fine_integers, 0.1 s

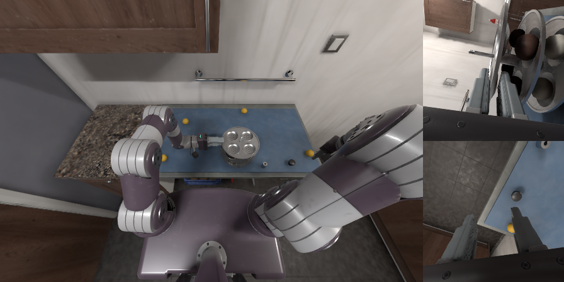R 243 -441 1132, 5 -7 -100, 81 59 0, 50. L 404 -53 1027, 1 -100 1, -1 -1 -100, 16. Base. Head 0 57. Camera 12 -2 1647, 54 0 -84, 0 -100 0
24256,-44132,113235,13850,27318,-621,4980,40406,-5293,102741,266,-22132,22288,1565,0,0,0,19,10018

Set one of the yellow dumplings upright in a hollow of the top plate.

24244,-44066,113268,13845,27306,-629,4979,41076,-2572,102676,990,-23331,22892,2065,1,-1,0,45,10020
